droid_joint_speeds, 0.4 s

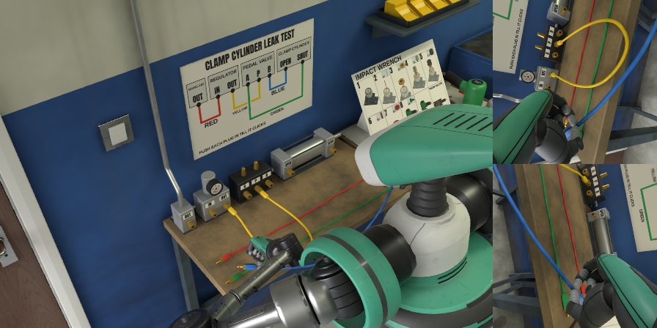R joints 83 102 -108 135 25 -36 23, 389 -362 53, 26 -39 -88, 83 56 0, 0, tips 18 39 107, 19 53 108, 7 45 62, -10 43 56, -22 42 51. L joints 56 62 -84 140 11 -79 44, 391 167 50, 25 41 -88, -86 51 -1, 0, tips 18 -39 107, 19 -53 108, 7 -45 62, -10 -43 56, -22 -42 51. Torso joints 270. Base. Camera -374 671 1139, 66 -43 -62, -58 -81 -6

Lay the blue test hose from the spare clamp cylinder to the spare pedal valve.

[-0.19, -0.08, 0.43, -0.09, 1.07, 0.29, -1.30, 1.00, 0.000, 0.000, 0.000, 0.000, 0.000, 0.000, 0.000, 0.000, 0.000, 0.000, 0.000, 0.000, 0.000, 0.000, 0.000, 0.17, 0.22, 0.07, -0.01, 0.41, 0.66, -0.66, 1.00, 0.000, -0.005, -0.007, 0.002, 0.003, -0.007, 0.000, 0.000, 0.000, 0.000, 0.000, 0.000, 0.000, 0.000, 0.000, 0.000, 0.000, 0.000, 0.000]
